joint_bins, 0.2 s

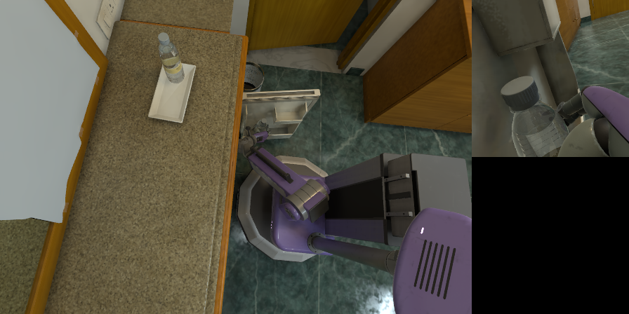R joints 47 53 8 112 70 11, 202 -456 225, 1 -81 -58, -100 2 -4, 52, tips 15 14 122, 23 82 124, 6 80 123, -8 28 64, -17 31 57. Torso joints 129. Camera 379 104 1613, -3 -25 -97, -99 -10 5

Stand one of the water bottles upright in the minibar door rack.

138 128 131 131 133 131 102 128 128 128 128 128 128 128 128 128 128 128 128 128 128 128 128
